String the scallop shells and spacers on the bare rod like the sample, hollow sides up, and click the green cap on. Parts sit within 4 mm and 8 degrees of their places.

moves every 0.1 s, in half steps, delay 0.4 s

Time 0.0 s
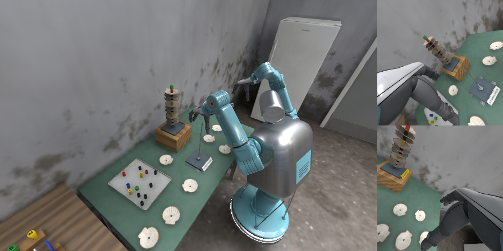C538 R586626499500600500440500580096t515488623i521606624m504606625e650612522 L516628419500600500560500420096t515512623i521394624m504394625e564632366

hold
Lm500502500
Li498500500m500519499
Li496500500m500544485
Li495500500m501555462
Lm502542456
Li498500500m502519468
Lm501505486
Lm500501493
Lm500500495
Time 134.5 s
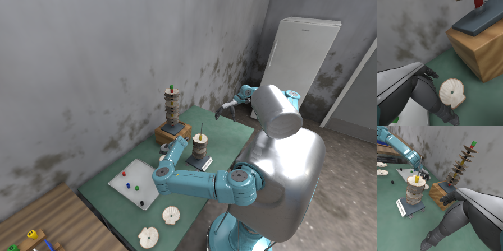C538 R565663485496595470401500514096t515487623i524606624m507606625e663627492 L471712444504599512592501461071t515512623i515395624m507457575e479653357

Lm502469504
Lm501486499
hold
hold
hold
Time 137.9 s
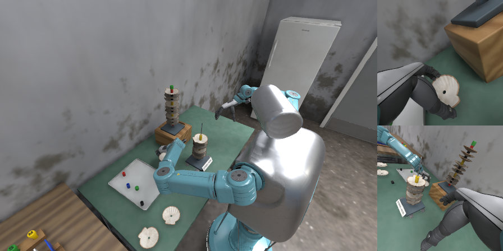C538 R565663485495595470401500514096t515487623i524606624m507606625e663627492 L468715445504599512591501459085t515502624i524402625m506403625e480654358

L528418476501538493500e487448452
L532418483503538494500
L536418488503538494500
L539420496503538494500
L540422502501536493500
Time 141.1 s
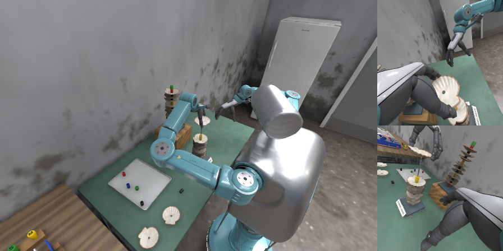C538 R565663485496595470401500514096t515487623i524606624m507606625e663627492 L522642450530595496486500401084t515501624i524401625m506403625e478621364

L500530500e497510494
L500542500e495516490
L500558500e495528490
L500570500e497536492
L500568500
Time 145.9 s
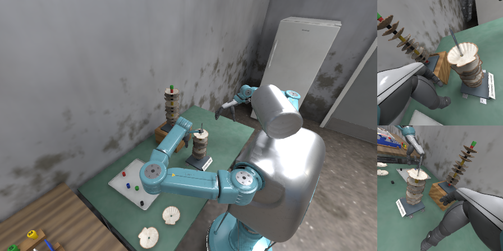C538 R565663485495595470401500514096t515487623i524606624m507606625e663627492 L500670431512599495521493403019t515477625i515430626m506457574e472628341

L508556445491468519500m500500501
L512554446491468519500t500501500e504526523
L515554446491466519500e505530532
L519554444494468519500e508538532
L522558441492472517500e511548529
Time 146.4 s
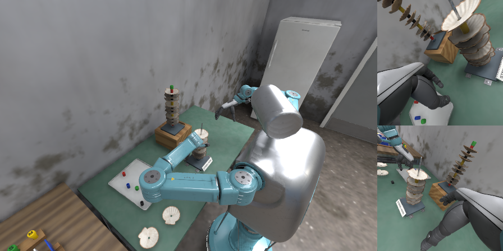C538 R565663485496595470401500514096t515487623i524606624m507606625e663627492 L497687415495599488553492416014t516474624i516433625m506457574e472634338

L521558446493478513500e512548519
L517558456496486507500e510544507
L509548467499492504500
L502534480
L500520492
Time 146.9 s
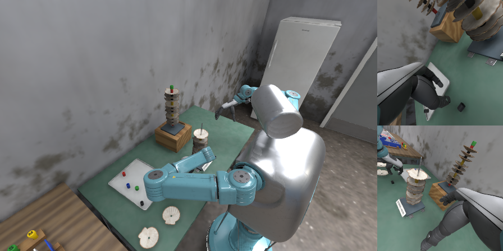C538 R565663485496595470401500514096t515487623i524606624m507606625e663626492 L501701399484596479576498435016t515475624i516432625m506457575e474643344

hold
L500502500
hold
hold
hold
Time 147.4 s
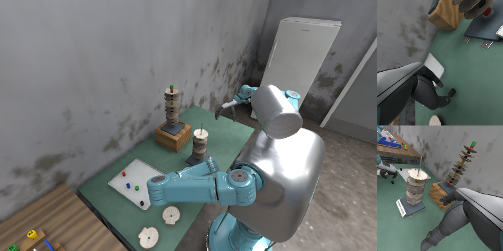C538 R565663485496595470401500514096t515487623i524606624m507606625e663627492 L503712392481595476580501440016t515475624i516432625m506457575e476651344

L492506503
L485516505
L480530503
L479542502499498499500
L483544498
L489538495e503508491
L493530493e503506494
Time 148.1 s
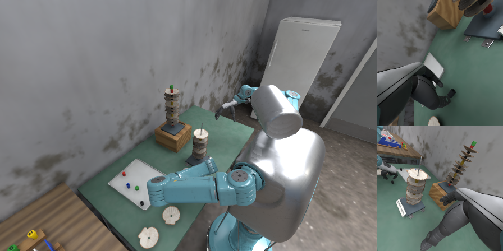C538 R565663485496595470401500514096t515487623i524606624m507606625e663627492 L501714392481595476580500440016t515475624i516432625m506457575e476651343

L494524495t500497500i500502500e503506494
L497518494t500495500i500504500e503506494
L497510497
Lt500496500i500504500
Lt500496500i500504500
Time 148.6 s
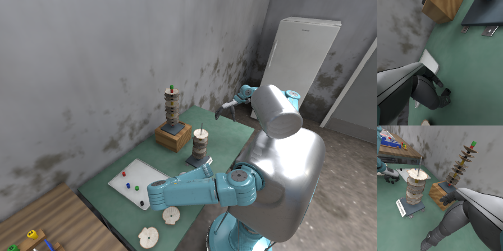C538 R565663485495595470401500514096t515487623i524606624m507606625e663627492 L497723392482595475581499441016t515475624i516432625m506457575e476653341

Li500504500
Lt499496500i500505500
Lt500498500i500501500
Lt500496499i500504499m500500499
Lt501491497i501509497m500500497
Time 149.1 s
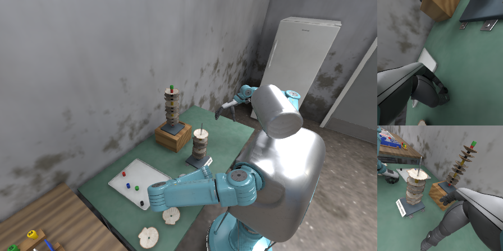C538 R565663485496595470401500514096t515487623i524606624m507606625e663627492 L497726391482595475581500441007t516469624i516437625m506457575e477654340

Lt501488496i502513496
Lm500500497
L500498500t501488496i502513495m500500497
L500488500m500500497
L499474504i502513496m500500497
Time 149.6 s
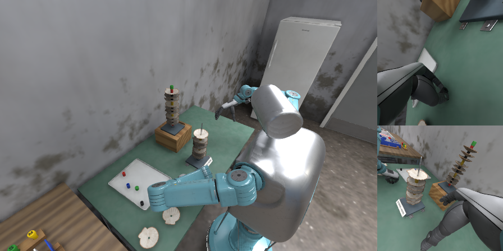C538 R565663485496595470401500514096t515487623i524606624m507606625e663627492 L497726391482595475581500441005t515467624i515439626m506457574e477654340

L496454516501500499500
L494438527503502494500t501487496i502512496m500500497
L491430538505508489500e486450495
L490428546508512480500e485444483
L487434546512516473500m500500497e489450465
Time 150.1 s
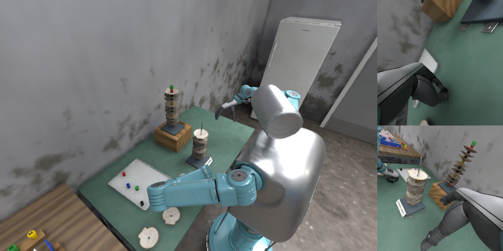C538 R565663485496595470401500514096t515487623i524606624m507606625e663627492 L497724391482595475581500441003t515467624i516440625m506456569e476653340

L489444541513516468500e493458458
L490450540515518467500e497464462
L493450540516518468500m500499498
L494452541515518470500
L494452541513518468500
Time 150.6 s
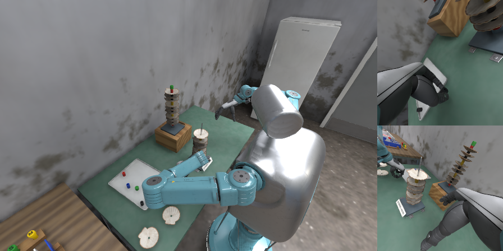C538 R565663485496595470401500514096t515487623i524606624m507606625e663626492 L495706401494598482575492434003t515467624i516440625m506456566e473642336

L494452541515516467500
L496452540515516467500
L498452540515518470500
L500454541515518470500
L503454541515518467500
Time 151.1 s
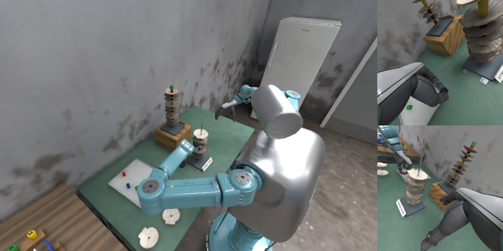C538 R565663485496595470401500514096t515487623i524606624m507606625e663627492 L495693413520598492559481422004t515467624i516440625m507455563e473634329

L506454541515518467500
L507454539513516468500
L508454538513516468500
L510454536516518468500
L514454535516518468500
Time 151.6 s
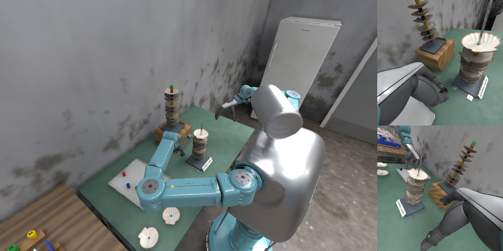C538 R565663485496595470401500514096t515487623i524606624m507606625e663627492 L495680424547588498540477411004t515467624i516440625m507455563e472633330

L517454535513518468500e503510544
L518454533513518468500
L521454533513518468500
L524456530513516468500
L528454529513516468500
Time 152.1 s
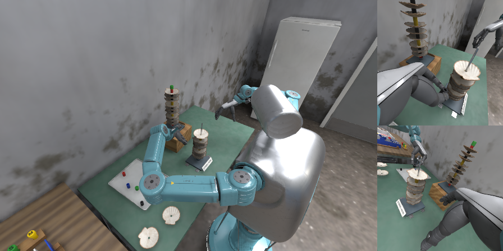C538 R565663485496595470401500514096t515487623i524606624m507606625e663627492 L499667434570571499519481404004t515467624i516440625m507455563e473637339

L532452527513518468500
L542450528513516471500
L549448530511514474500
L555454527508510483500
L553466522504506490500
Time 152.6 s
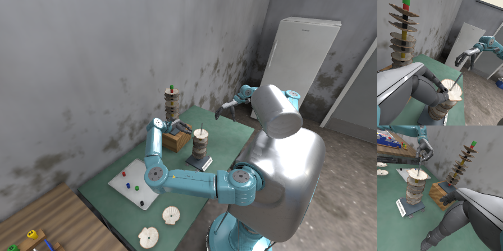C538 R565663485496595470401500514096t515487623i524606624m507606625e663627492 L505654442587548494499490401004t515467624i516440625m507455563e475642351

L539484517
L522498512501500499500e502498507
L510504507e500498500
hold
hold
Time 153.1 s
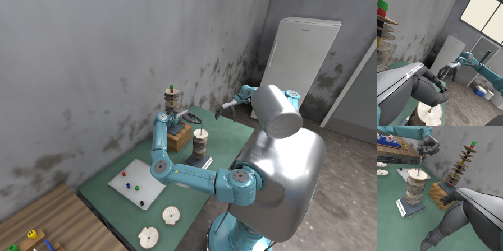C538 R565663485496595470401500514096t515487623i524606624m507606625e663627492 L518641448594532486486499401004t515467624i516440625m507455563e479644362

hold
hold
L499504501501500499500
L500506503
L500510503501500499500
L499514501
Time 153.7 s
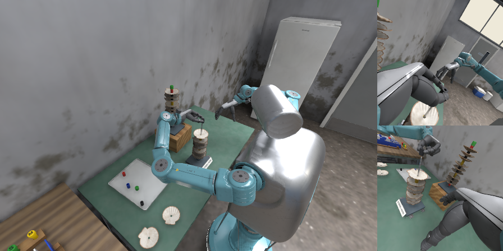C538 R565663485496595470401500514096t515487623i524606624m507606625e663627492 L521641450594531487486500401004t515467624i516440625m507455563e479644363

L500518500
L500520500
L500528500
L500538500
L500554500
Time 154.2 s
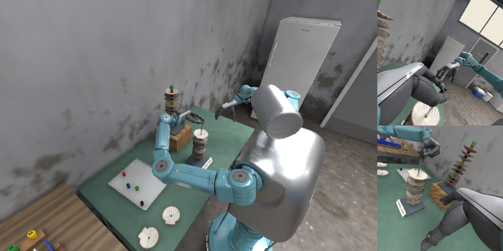C538 R565663485496595470401500514096t515487623i524606624m507606625e663627492 L521644450594530487486501401004t515467624i516440625m507455563e479645363

L500564500
L500562500e508526497
L503550500t501490497i501509497e506518497
L500534500t500497499i500503499
L500522500t500501500i500499500
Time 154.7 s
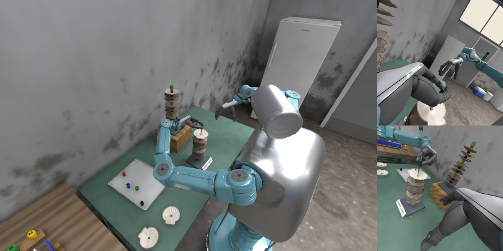C538 R565663485496595470401500514096t515487623i524606624m507606625e663627492 L521652450594530487486501401004t515467624i516440625m507455563e481650362

Lt500501500i500499500
Lt500502500i500498500
Lt500502500i500498500
Lt500506500i500494500m500500502
L500500500
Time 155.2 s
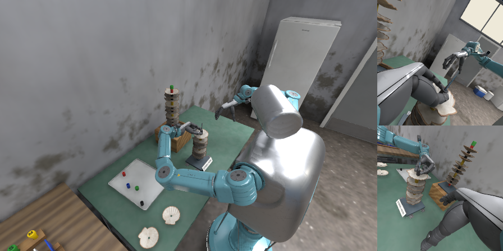C538 R565663485496595470401500514096t515487623i524606624m507606625e663627492 L521664450594530487486501401006t515468624i515439625m507455563e482655362

Lm500501507
Lm500500506
L489498500t500506500i500494500m500501504
L476492499t500512500i500488500m500500502
L456484494501500501500t500516500i500484500m500500502
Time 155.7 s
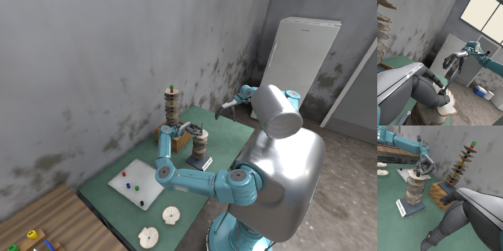C538 R565663485496595470401500514096t515487623i524606624m507606625e663627492 L521664450594530487486501401014t515474624i515433625m507455564e482656362

L439480484502500504500t500518500i500482500m500500504
L432480461502500507500t500519500i500482500
L437484441502500513500t501516501i500483499
L448494421502500521500t500516499i500485498e472476424
L459504406504500528500t500511498e473474406
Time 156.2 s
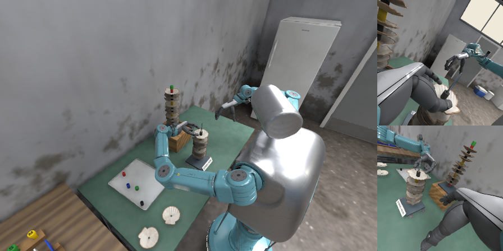C538 R565663485496595470401500514096t515487623i524606624m507606625e663627492 L514662450594531487486502401035t515487624i515419626m507456571e482654363

L469514399502500532500
L476520397504500534500
L480526399504500534500
L484532400504500534500
L486536401504500534500
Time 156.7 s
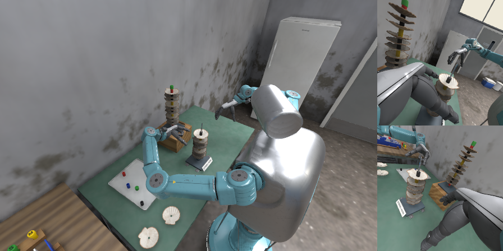C538 R565663485495595470401500514096t515487623i524606624m507606625e663626492 L500661431587548489486502401070t515511623i515395624m507456574e476648348

L487540403504500534500
L487544406503500535500
L487548406503502535500
L487552408504502534500
L487554408502500532500
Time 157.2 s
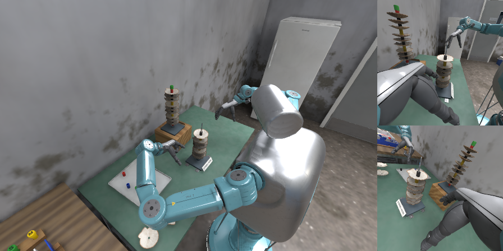C538 R565663485495595470401500514096t515487623i524606624m507606625e663626492 L494670405568573493487502401072t515512623i515394624m507456574e476645319

L487556411502500532500
L487560414504500534500
L486564416504500534500
L485566417504500531500
L485568423502500527500
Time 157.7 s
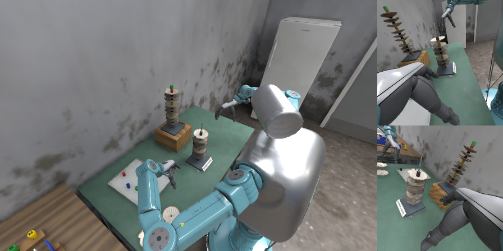C538 R565663485495595470401500514096t515487623i524606624m507606625e663626492 L489684380542591496487501401072t515512623i515394624m507456574e485638294

L484568430501500520500e529478475
L485560442500500511500e517496488
Re499494501 L486550457500500506500
L491536472
L494522483
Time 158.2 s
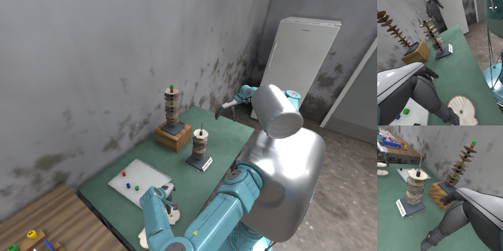C538 R565663485495595470401500514096t515487623i524606624m507606625e663626492 L484702359516599499486501401072t515512623i515395624m507456574e497625279

L498512493
hold
hold
hold
hold
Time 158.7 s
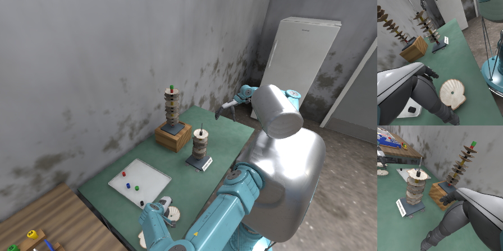C538 R565663485496595470401500514096t515487623i524606624m507606625e663626492 L481712350512599499486501401072t515512623i515395624m507456574e499624277

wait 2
Li501500500m499500505
Li504500500m499496522
Li507499500m498474543
Li507498500m500449545
Lm499444528
Lm503461508
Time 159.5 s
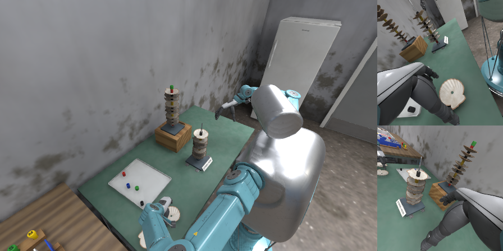C538 R565663485496595470401500514096t515487623i524606624m507606625e663626492 L481712350512599499486501401071t515512623i516395624m506456577e499624277

Lm502481500
hold
hold
hold
hold
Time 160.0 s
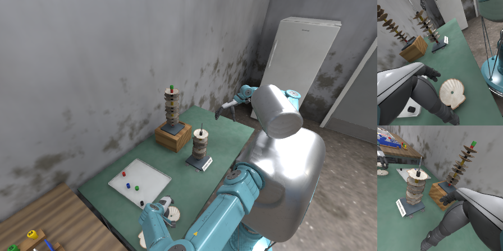C538 R565663485496595470401500514096t515487623i524606624m507606625e663626492 L481712350512599499486501401096t515512623i523395624m506398625e499624277

L500502500
L502506507
L505514513
L506526517
L506540520
L508546515
L507544510
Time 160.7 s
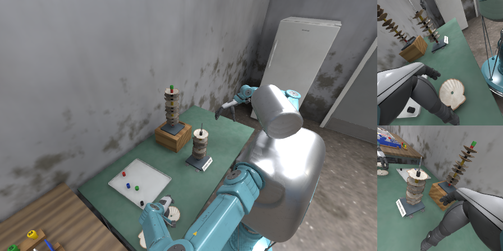C538 R565663485496595470401500514096t515487623i524606624m507606625e663626492 L481713351512599499486501401096t515513623i524394624m507393626e499625278

L506536503
L503526500t500491502i500503501m500503500
L503518500t500486502i500508501m500509500
L500512500t500484501i500511501m500512500
L500506500i500512500m500511500
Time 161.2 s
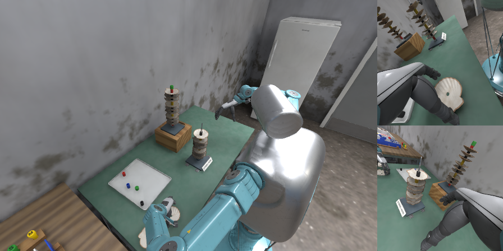C538 R565663485496595470401500514096t515487623i524606624m507606625e663626492 L483723355513599499486501401096t515513623i524394624m507393626e495631281

Lt500499500i500501500m500501500
L501502499500500500500t500495501i500503501m499501500
Lt500489501i499506502m499504500
L501502499t501485502i499509502m499506501
Lm500506501
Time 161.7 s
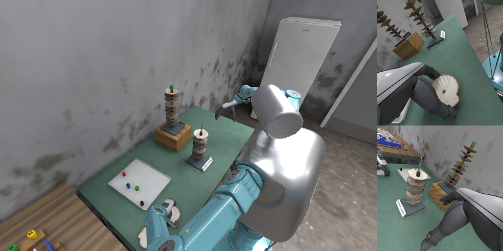C538 R565663485495595470401500514096t515487623i524606624m507606625e663626492 L483726355512599500486501401085t515501624i524401625m507401625e494633282

Lt501485501i499511502m500508501
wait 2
L500490500
L502474504
L505448515
L509426531
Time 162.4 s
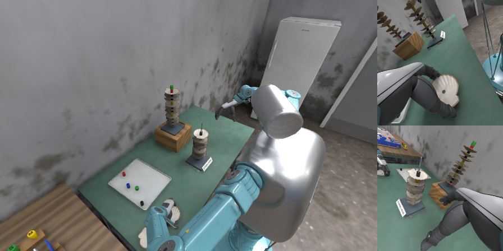C538 R565663485496595470401500514096t515487623i524606624m507606625e663626492 L484726355512599500486502401084t515501625i524400625m506402625e494633282

L514414546499500499500
L519410559500500497500
L522412567500500494500
L523414571500500494500
L524416574500500494500
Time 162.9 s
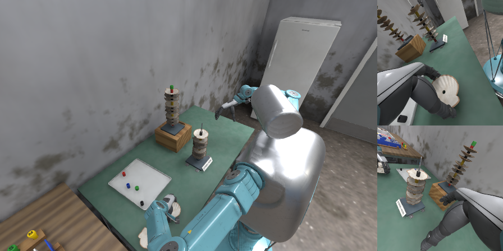C538 R565663485496595470401500514096t515487623i524606624m507606625e663626492 L485717358512599500486501401084t515501625i524401625m506403626e495629280

L525418576500500494500
L526420577498500493500
L526420577498500493500e453522565
L528420578500500494500
L528422578500500494500
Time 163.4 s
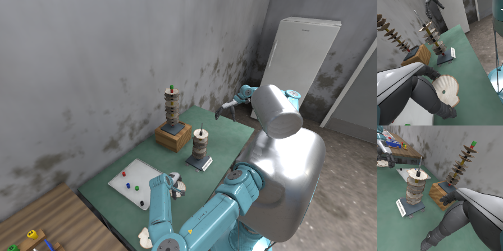C538 R565663485496595470401500514096t515487623i524606624m507606625e663626492 L491693375515599499486501401084t515501624i524401625m506403626e492631284

L529424577500500494500
L529424580500500494500
L531426581500500494500
L531426581500500494500
L532428582500500494500e482470604
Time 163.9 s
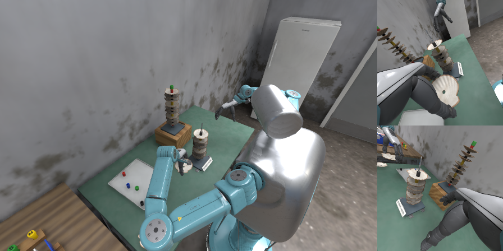C538 R565663485496595470401500514096t515487623i524606624m507606625e663626492 L498674393520598498486500401084t515501624i524401625m506403626e480637302

L534430584500498494500m501505500
L535434585500500494500
L537440587500500494500
L538452591
L540466592
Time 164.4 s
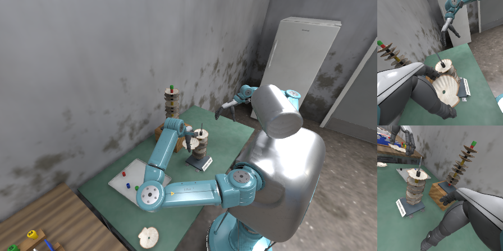C538 R565663485496595470401500514096t515487623i524606624m507606625e663626492 L507653417526597496486500401084t515501624i524401625m506403626e472634330

L535490580501500499500
L527512564
L515522542
L509518522e505502513
L503510508
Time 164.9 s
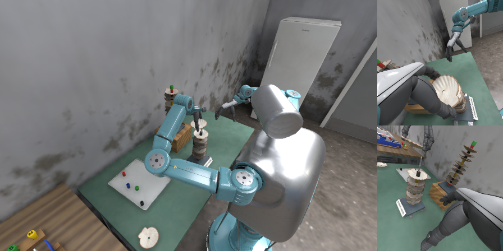C538 R565663485496595470401500514096t515487623i524606624m507606625e663626492 L517638440529596495486499401084t515501625i524401625m507403625e476625358

hold
L500500500
hold
hold
L500500497
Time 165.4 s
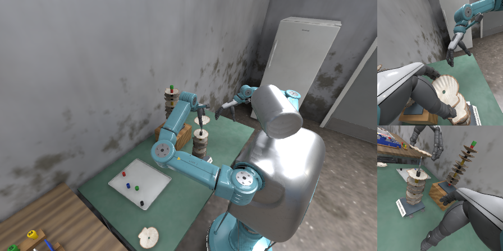C538 R565663485496595470401500514096t515487623i524606624m507606625e663626492 L522642450530595496486500401084t515501625i524401625m507403625e479625367

hold
L500504497
L500508497
L500512500
L500512500
L500516500
L500518500
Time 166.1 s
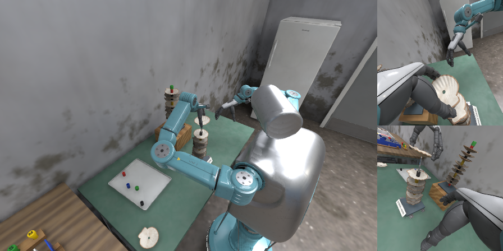C538 R565663485496595470401500514096t515487623i524606624m507606625e663626492 L522642450530595496486500401084t515501625i524401625m507403625e479625366

L500524500
L500532500
L500542500
L500548500
L500546500
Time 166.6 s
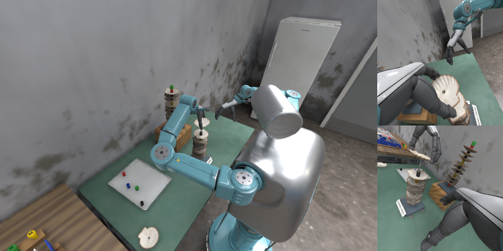C538 R565663485496595470401500514096t515487623i524606624m507606625e663626492 L522645449530595496486500401084t515501625i524401625m507403625e478627365

L500538500t501489501i499508501m500504500
L500524500t500496500i500503500m500501500
L500514500t500501500i500499500m500499500
L500508500t500501500i500498500
Lt500501500m500498500
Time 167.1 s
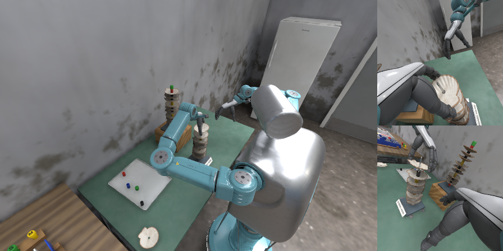C538 R565663485496595470401500514096t515487623i524606624m507606625e663626492 L522657449530595496486500401084t515501625i524401625m507403625e478634364

L500500500t500502500i500499500m500497500
L499498499t500506500i500496500m500494500
L497490500t501508499m500494500
L494482500i500497500
L490470502
